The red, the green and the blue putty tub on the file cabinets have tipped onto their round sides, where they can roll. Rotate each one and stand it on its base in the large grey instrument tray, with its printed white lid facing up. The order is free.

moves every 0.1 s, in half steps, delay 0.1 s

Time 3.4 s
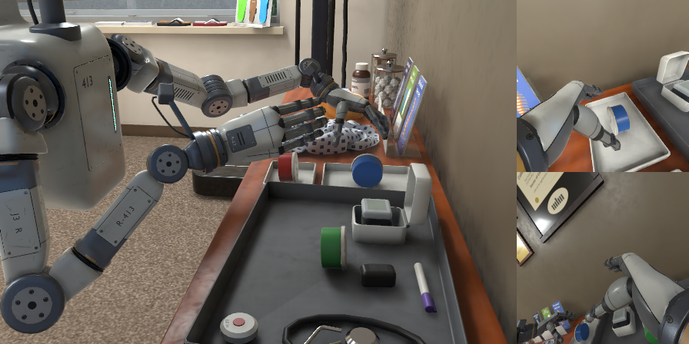C522 R509558454556507583577460451096t515488623i521606624m504606625r487607622l472604602e420608397 L559600544511585448403521514096t515511623i521395624m504394625r487394622l472397603e469574553

L511554472500502500500t500498501i500503501m500504500r500503500
L511560472502502500500
L510556476
L508546483
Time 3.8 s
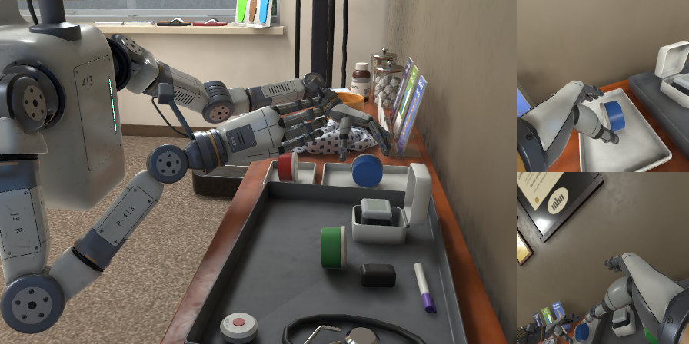C522 R509559454556507583577460451096t515488623i521606624m504606625r487607622l472604602e420608397 L561612539509585448403520516092t515506625i521399626m504399625r488398622l472399604e472578548

L504530491
L501516494
hold
L502502499
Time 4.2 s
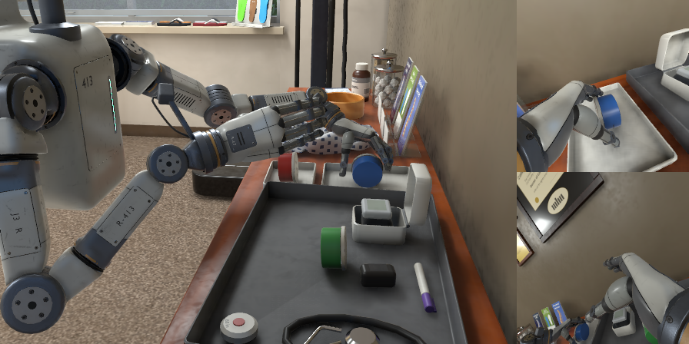C522 R509558454556507583577460451096t515488623i521606624m504606625r487607622l472604602e420608397 L562617537509585448403520516094t515508624i521399626m504398625r488398622l472399604e472579546

hold
L500500500
Lt500495500i500506500m500506500r500506500l500504502
Lt500489500i500512500m500512500r500512500l501509504
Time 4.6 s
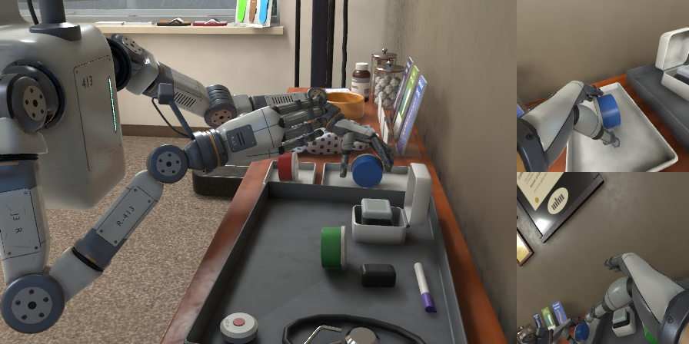C522 R509558454556507583577460451096t515488623i521606624m504606625r487607622l472604602e420608397 L562617537509585448403520516092t515507625i521400626m504399625r488399622l472399604e472578546

Lt500489500m500512500r500512500l501509504
Lt500490500i500510500m500512500r500512500l500508503
Lt500495500i500504500m500505500r500505500l500508502
Lt500502500i500504500m500499500r500505500
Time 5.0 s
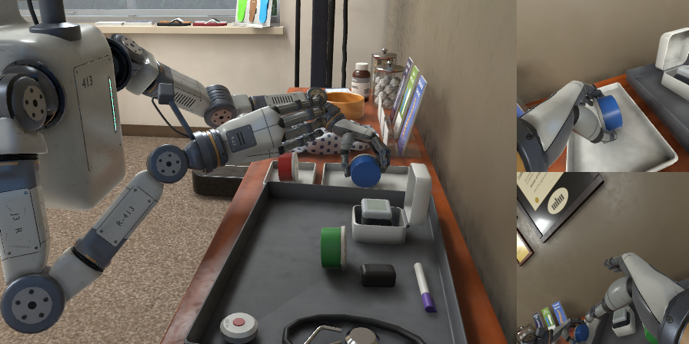C522 R509559454556507583577460451096t515488623i521606624m504606625r487607622l472604602e420608397 L562617537509585448403520516068t515496625i521412626m504413625r488413622l472411609e472578546

Lt500484500i500506500m500502500
Lt501467496i500514499m500508499
Lt503453490i499521498m500513498r500505500
Lt503457490i499522498r501506500
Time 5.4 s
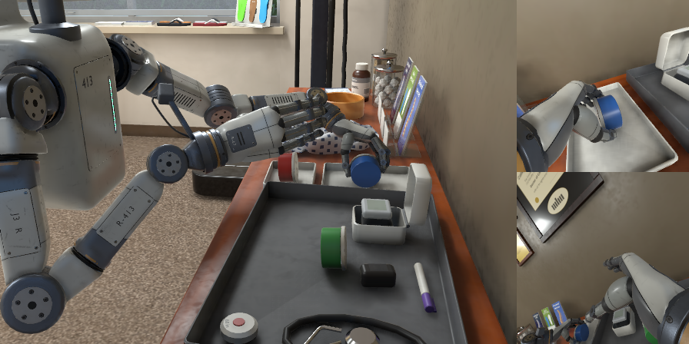C522 R509559454556507583577460451096t515488623i521606624m504606625r487607622l472604602e420608397 L562618537509585449403520516065t515492625i521412625m504413625r487414622l473414609e472578546

Lt503457490i499526497m500515498l500502500
Lr501507499
Lt502460491i500525498m500514498r501506499
L500494500t501467494i500519499m500512498
L497474495500502498500t500472495i499517499m500511498r501503500
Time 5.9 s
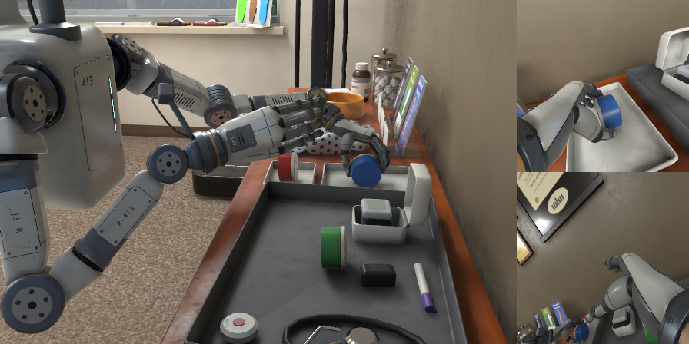C522 R509558454556507583577460451096t515488623i521606624m504606625r487607622l472604602e420608397 L562617537509585448403520516064t516492625i521412626m504412626r487418621l473416610e472578546

L492452490501504496500t500474496i499515499
L480442471507514489500t500476497i499516499m500510499
L469444448514524483500r501501501
L457450428520530478500
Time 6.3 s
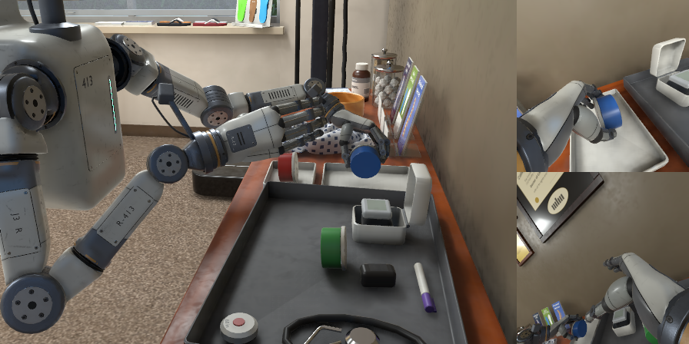C522 R509558454556507583577460451096t515488623i521606624m504606625r487607622l472604602e420608397 L559608532511587451406525524065t515493624i521412625m504413626r487419621l473416609e467581550

L449458420520532476500t501473496
L444464415521536474500t501469496i499518499m499511498r501501500
L443470412521536472500t502464493i499521498m500513497
L439480412521536472500
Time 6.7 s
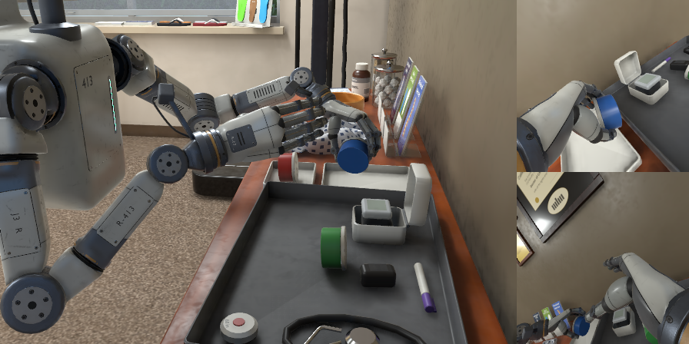C522 R509559454556507583577460451096t515488623i521606624m504606625r487607622l472604602e420608397 L549599515516591462421535550065t515493624i521412625m504413626r487419622l473416609e459586552

L435488411519536472500t501465494m500512498
L435496411519536472500t501466494i499520498
L433502410520536470500t501468495i499519499m499511498
L431506410520536470500t501470495i499518499
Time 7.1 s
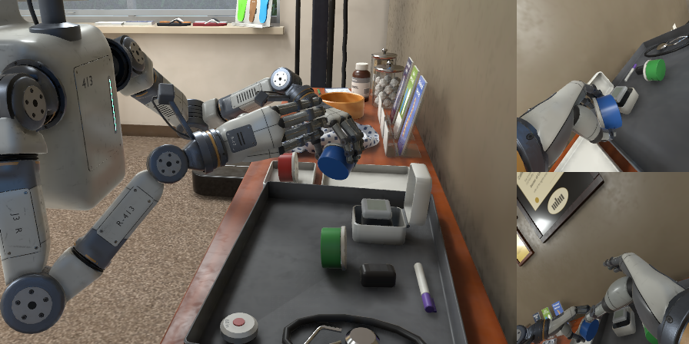C522 R509559454556507583577460451096t515488623i521606624m504606625r487607622l472604602e420608397 L535598496528592471446540574065t515493624i521412625m504413626r487419622l473416609e454590552

L429510409520536470500t501471496i500517499m500510498
L432514412518534469500t501472496
L430518412518536469500
L434518413518536469500i499516499
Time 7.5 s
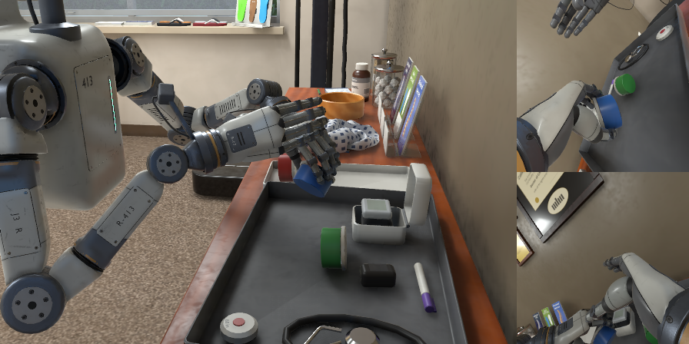C522 R509559454556507583577460451096t515488623i521606624m504606625r487607622l472604602e420608397 L521600477542587475476537590065t515493624i522412625m505413626r487419622l473416609e451594550

L437520411516536467500
L443522410516534467500
L449526410516534467500i499517499m499510498
L462526407518534465500
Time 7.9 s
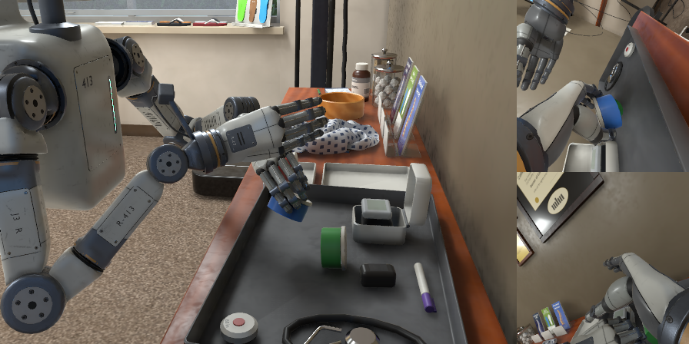C522 R509558454556507583577460451096t515488623i521606624m504606625r487607622l472604602e420608397 L508604458556579474509526596065t515493624i521412625m505413626r487419622l473416609e452598542

L475526406519534463500
L486528410518530467500e523516436
L496532421515526471500
L503540445510516482500
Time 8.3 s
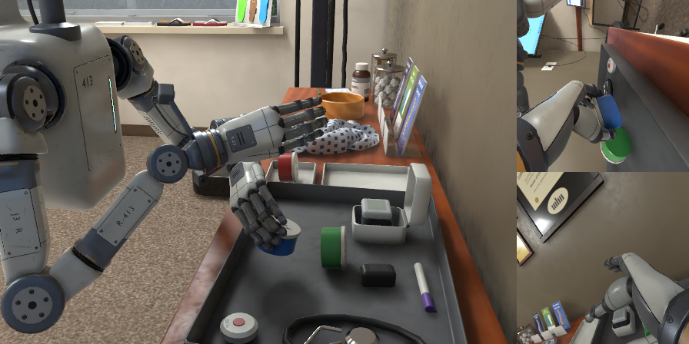C522 R509558454556507583577460451096t515488623i521606624m504606625r487607622l472604602e420608397 L504610438568567469536507593065t515493624i521412625m504413625r487419622l473416609e457602529

L506546473506508493500
L504532491502504499500
L502512499
hold
